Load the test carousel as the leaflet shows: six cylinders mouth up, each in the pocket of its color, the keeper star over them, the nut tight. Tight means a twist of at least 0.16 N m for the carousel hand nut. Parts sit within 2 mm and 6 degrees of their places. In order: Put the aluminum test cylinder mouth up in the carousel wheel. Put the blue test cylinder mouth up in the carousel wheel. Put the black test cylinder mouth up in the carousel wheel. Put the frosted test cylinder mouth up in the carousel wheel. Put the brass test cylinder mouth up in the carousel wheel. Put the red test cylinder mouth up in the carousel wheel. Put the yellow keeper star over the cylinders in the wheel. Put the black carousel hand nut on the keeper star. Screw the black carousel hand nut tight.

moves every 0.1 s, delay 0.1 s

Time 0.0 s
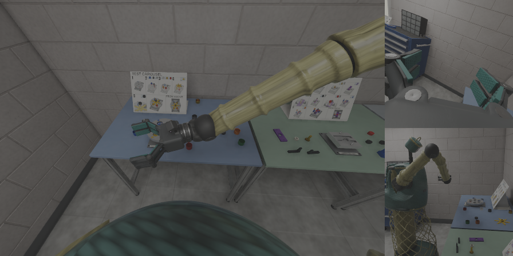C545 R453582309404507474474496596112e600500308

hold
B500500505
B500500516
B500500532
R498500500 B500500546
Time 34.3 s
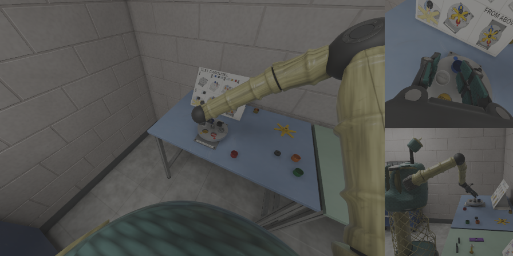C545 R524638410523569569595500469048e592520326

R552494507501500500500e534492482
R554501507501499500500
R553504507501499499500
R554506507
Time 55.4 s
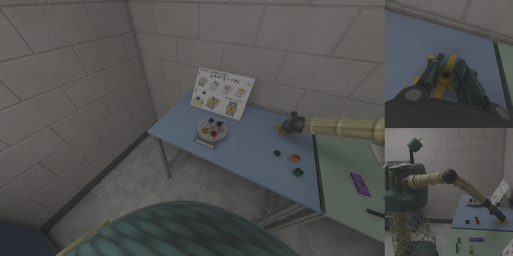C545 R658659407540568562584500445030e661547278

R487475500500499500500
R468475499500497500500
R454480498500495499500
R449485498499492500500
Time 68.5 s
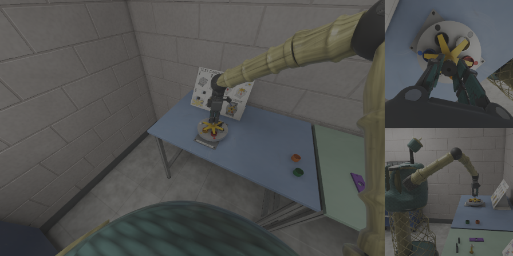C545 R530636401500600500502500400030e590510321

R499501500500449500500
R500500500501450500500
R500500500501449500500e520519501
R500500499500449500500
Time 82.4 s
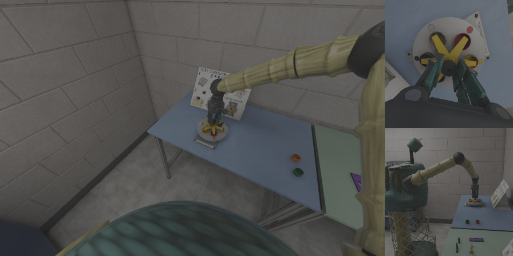C545 R530641401499600501401500489030e593516322

R499500497499552500500
R498500497499552500500e474482498
R498500497499552500500
R498500497499552501500
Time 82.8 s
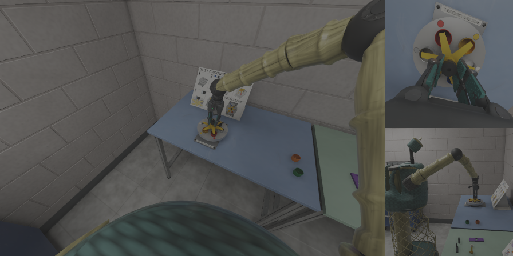C545 R530641402500600501422500563030e582508322

R497500497499552501500e469484497
R497500497500552500500
R497500498500551500500e466486497
R497500498500552500500
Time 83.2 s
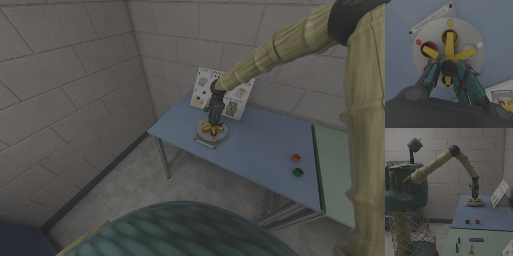C545 R530641401500600500481500598030e570503321

R497500498500552500500
R496500498500552500500e464492496
R496500499500552500500
R497500499500544501500
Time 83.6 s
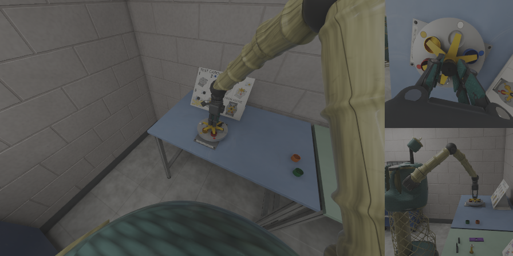C545 R531642401501600500556499583030e556498319

R497500499500523501500
hold
hold
R497500500500499500514
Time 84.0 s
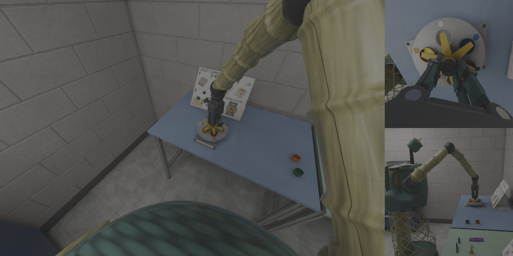C545 R531642401500600500585499553030e547497318

hold
hold
R500500499500500501500
R500500499500499501500
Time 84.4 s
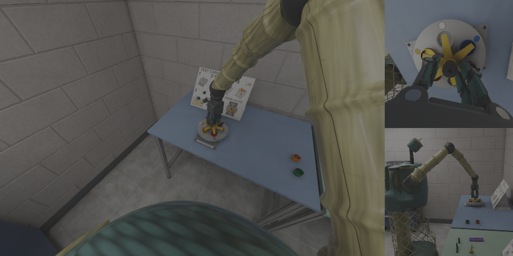C545 R530642401501600500584499554044e547497318

R500500500500482500500
R500500500500461500500e529504503
R500500500500451500500
R501500500500449500500e538508504
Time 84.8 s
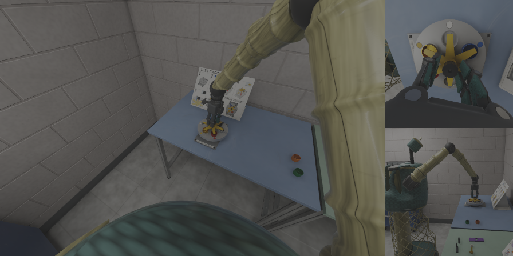C545 R530642401500600500558500581044e557498319

R500500499500448500500
R500499500500449500500e537512503
R500500500500449500500
R500500500500449500500e535516504
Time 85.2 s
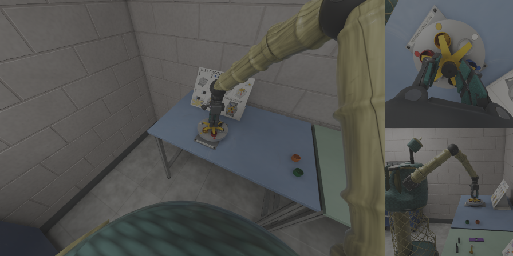C545 R530641401500600500483500599044e572503321

R500500500500449500500
R500500500500448500500e532518503
R500500500500448500500
R500500500500449500500e528520503
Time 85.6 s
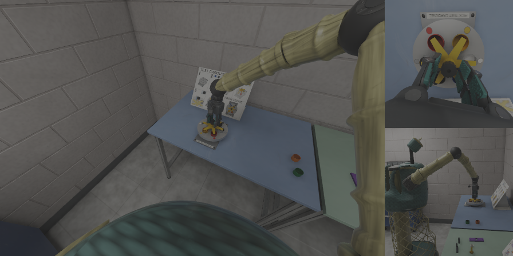C545 R530641401500600500418500557044e586511322

R500500500500449500500
R500501500500449500500e524520502
R500500500500448500500
R500500500500448500500e521520502
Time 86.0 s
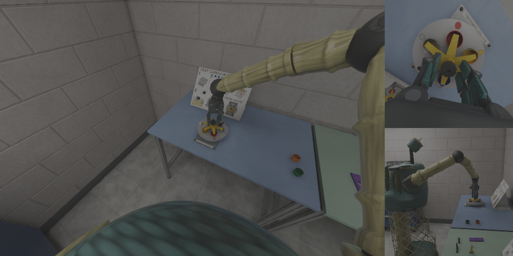C545 R530641401500600500400500493044e595518323

R499500500500448500500e520521502
R500500500500449500500
R500500500500449500500e515519501
R500500500500448500500
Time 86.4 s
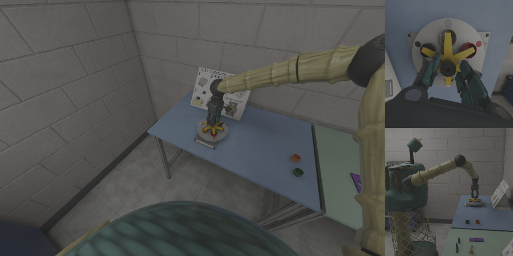C545 R530641401500600499443499418044e605528324

R500501500500448500500e513518501
R500500500500449500500e513518501
R500500500501449500500
R499500499501448500500e510515500
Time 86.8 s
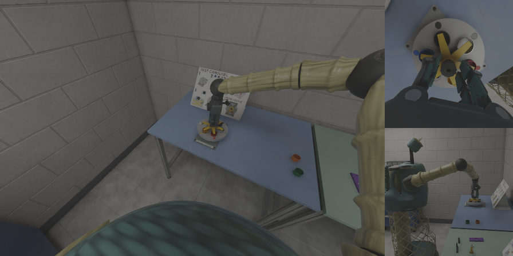C545 R530641401500600499508499400044e609534324

R499500499500448500500
R500501500500449499500e508516501
R500500501500449499500
R500500499500448500500e507513500
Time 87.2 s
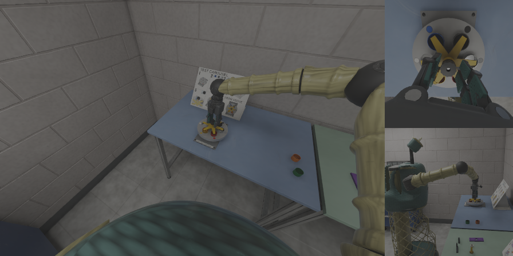C545 R530641401500600500577500436044e613540324

R500499500500448500500e507514500
R500500500500449500500
R500501500500449500500e506512500
R500500500500450500500
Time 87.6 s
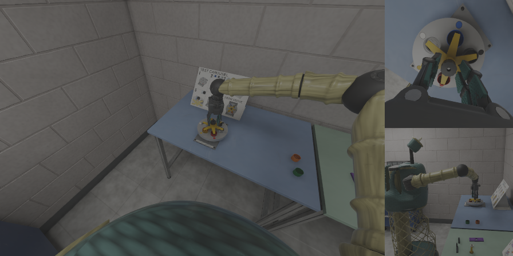C545 R530641401500600500600500509044e615546324

R499500499500466500500e503507500
R500500500500487500500
hold
hold
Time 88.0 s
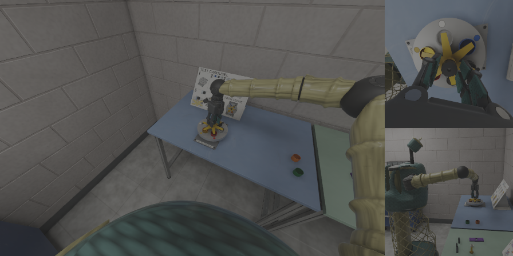C545 R530642401500600500583500556044e617549324

R499499500500500500475
hold
hold
hold
hold
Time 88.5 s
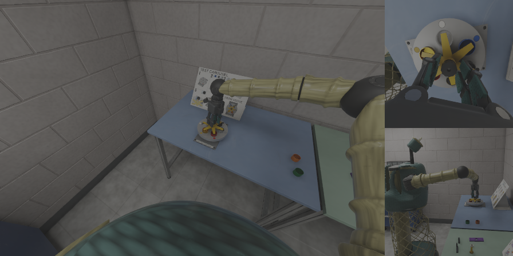C545 R530641401500600500583500556032e617549324

hold
R500500500500502500500
R500500500500518500500e499497500
R500500500500538500500e497493500
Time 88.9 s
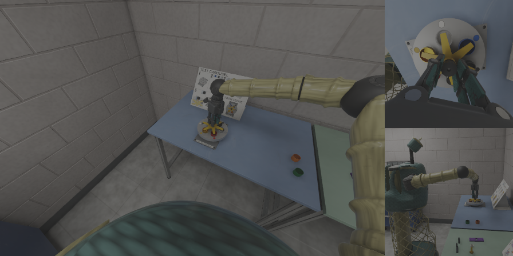C545 R530641401500600500585500552030e617549324

R500500500500549500500e495489500
R500500500500552500500e495489500
R500500500500552500500
R500500500500552500500e494488500
